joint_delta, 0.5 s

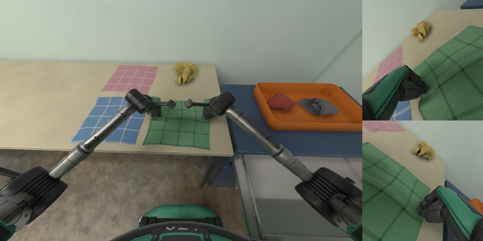R joints 35 29 -43 105 12 -79 48, 532 -116 795, 0 0 -100, 100 -6 0, 0, tips 13 46 124, 21 53 126, 4 54 126, -13 48 122, -28 49 109. L joints 35 29 -41 103 16 -75 41, 542 112 795, 1 0 -100, -100 6 -1, 0, tips 14 -47 124, 21 -52 126, 4 -49 125, -13 -47 122, -28 -49 109. Torso joints 240. Base. Head 0 45. Camera 134 0 1284, 61 0 -79, 0 -100 0

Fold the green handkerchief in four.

R500499499494500503499500t505525489i498482493m500488496r500500500l500500500 L500499499493500504499500t507456472i497526486m501512493r500500500l500500500
